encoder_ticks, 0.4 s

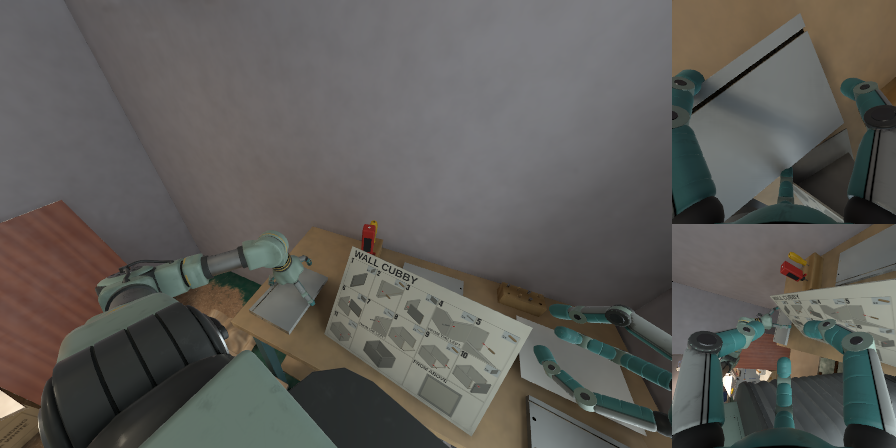R joints 123 65 -126 143 73 -13 -147, 389 -89 1206, 35 84 -41, -22 -35 -91, 50, tips 0 -33 146, 29 16 147, -28 16 146. L joints -11 63 -3 119 74 -89 -115, 377 453 880, 32 5 -95, 93 18 33, 142, tips 0 73 146, 79 -46 140, -81 -42 140. Torso joints 463. Base. Head 39 39. Camera 91 55 1510, 61 49 -63, 63 -78 0
3451,2792,609,3674,2873,1900,375,50,0,-33,146,29,16,147,-28,16,146,1922,2766,2015,3397,2896,1037,740,142,0,73,146,79,-46,140,-81,-42,140,463,0,0,2048,2492,2488

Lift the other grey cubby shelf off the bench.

3450,2793,610,3675,2872,1899,377,50,0,-34,147,28,16,147,-28,16,146,2021,2739,1944,3374,2912,997,727,139,0,73,146,14,-33,144,-11,-39,143,463,-3,-1,2071,2492,2488
